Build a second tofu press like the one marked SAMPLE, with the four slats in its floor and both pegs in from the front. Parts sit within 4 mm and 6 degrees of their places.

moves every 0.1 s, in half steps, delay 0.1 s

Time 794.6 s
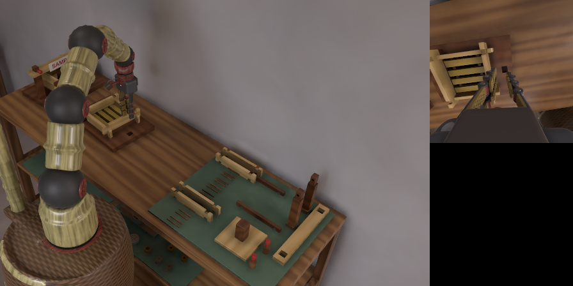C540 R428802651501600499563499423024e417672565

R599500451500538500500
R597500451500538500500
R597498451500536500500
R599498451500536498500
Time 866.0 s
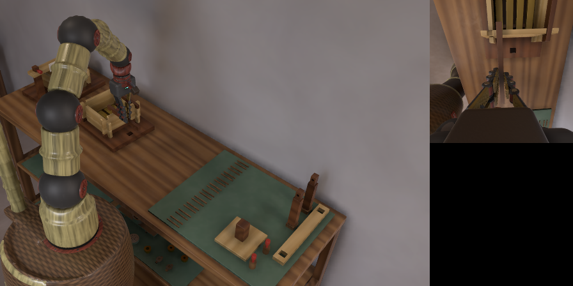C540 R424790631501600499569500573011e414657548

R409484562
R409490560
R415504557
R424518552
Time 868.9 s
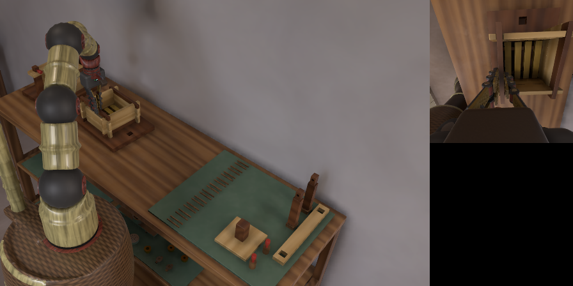C540 R392799653500600500569500572011e400671565

R500510498
R500506498
R499502496
R499500496
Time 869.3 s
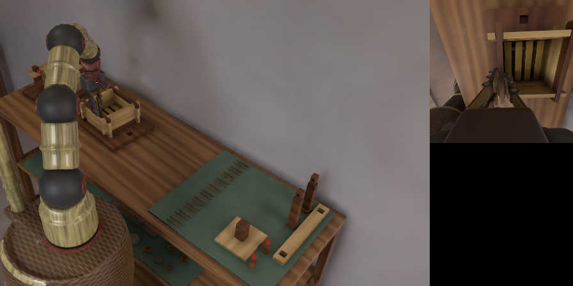C540 R392802654500600500569500572011e399673566

hold
hold
R500496498
hold
hold
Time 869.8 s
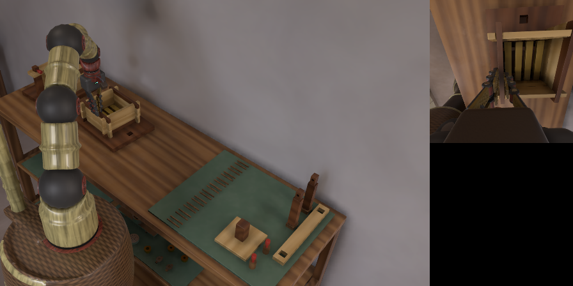C540 R392802654500600500569500572011e399673566

hold
R501496496500500500513
hold
hold
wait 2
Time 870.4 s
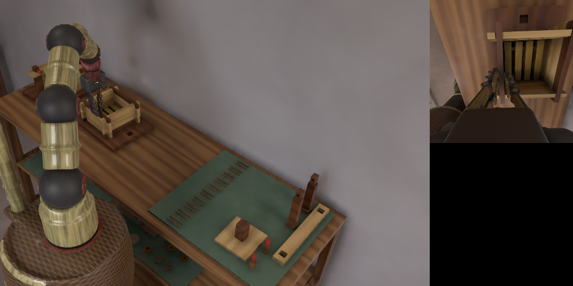C540 R392802654500600500569500572018e400673566

hold
R501486496
R509462489
R525446475
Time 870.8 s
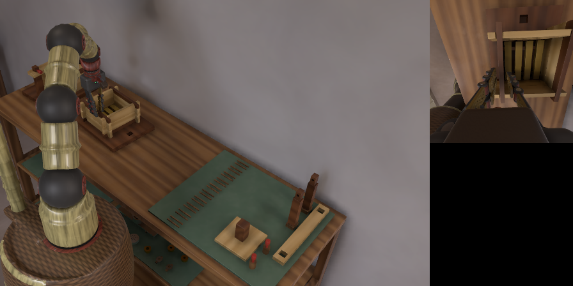C540 R393800653500600500569500572024e400673566

R550452451
R572470434500500500532
R581484427
R583492425500498500500
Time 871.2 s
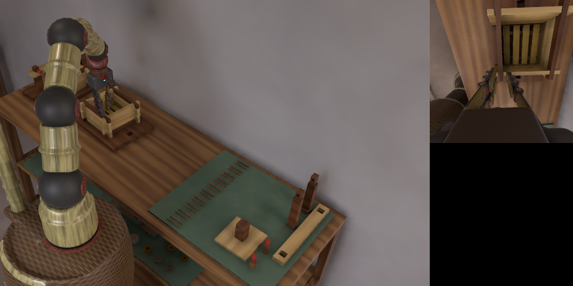C540 R404792643500600500569500572024e405663557

R581496425
R581496425498498498500
R581496425498498498500
R581496423
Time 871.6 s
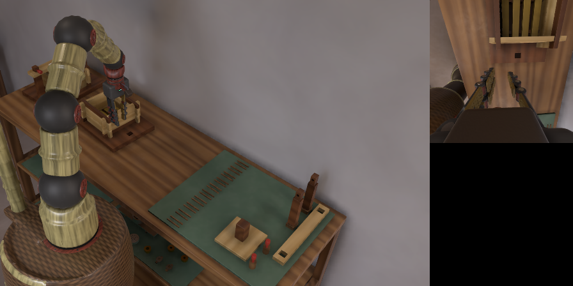C540 R422792627500600500568500573036e412656547

R583496425
R583496423498498498500
R583496425
R583496425500498498500
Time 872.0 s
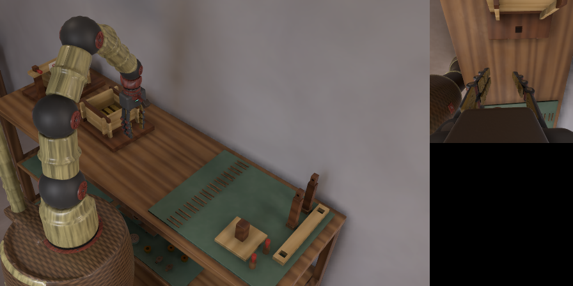C540 R440792611500600500568500574056e420652537

R583498425
R583498425500498498500
R583496425
R583496425498498498500
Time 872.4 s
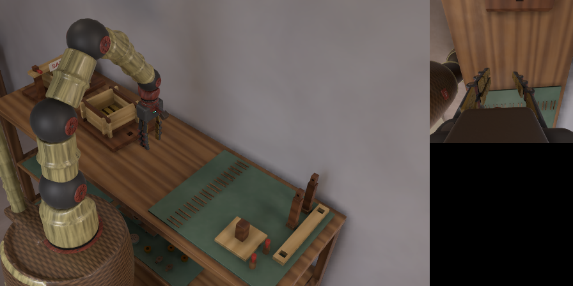C540 R457792595500600501567500575056e426648528

R583496425
R583498425498498498500
R583496425
R583498423
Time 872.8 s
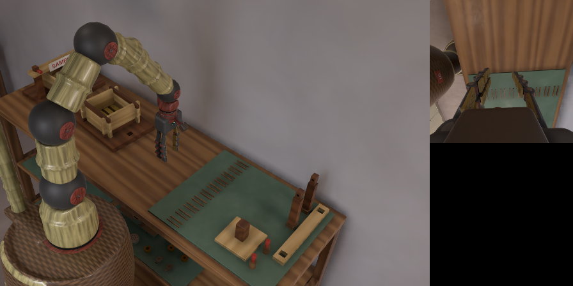C540 R475792580499600501566500576056e432647521

R583498423500498498500
R583498423
R583496425498498498500
R583496425
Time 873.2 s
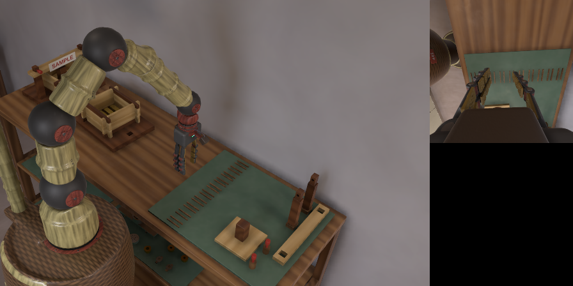C540 R492792564499600501565500576056e439647514

R583498425
R585498425498498498500
R585496425
R583496425
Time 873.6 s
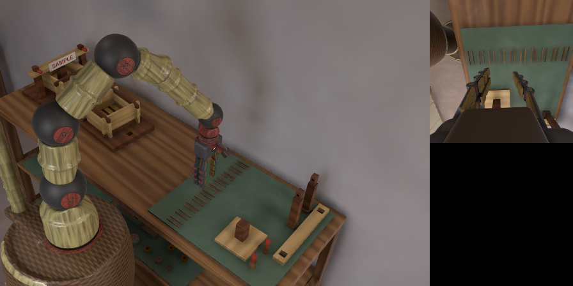C540 R510792548499600501564500577056e447648509

R583498425500498498500
R581500427
R579504427498498498500
R572508434
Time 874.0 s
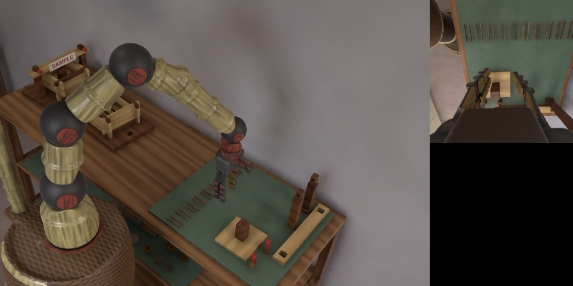C540 R528792532499600501563500578056e456650504

R556518450
R536520469
R514514486
R504504498
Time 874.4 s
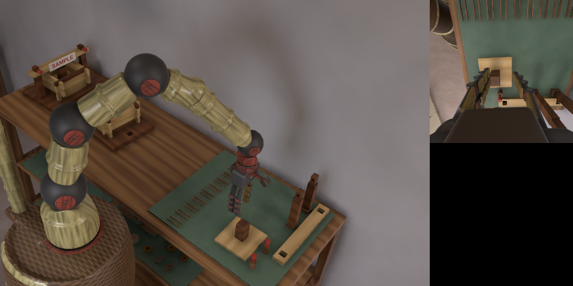C540 R539796523499600501563500578056e465655500

R498500500
R498500500
hold
hold
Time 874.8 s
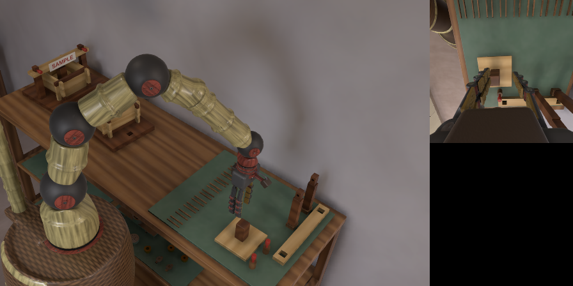C540 R539797523499600500562500578056e466656501

hold
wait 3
R494496501
hold
hold
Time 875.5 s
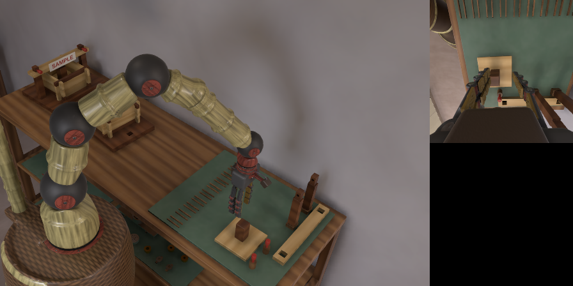C540 R539797523499600500562500578056e466656501

hold
R503492473
R510494448
R509526446
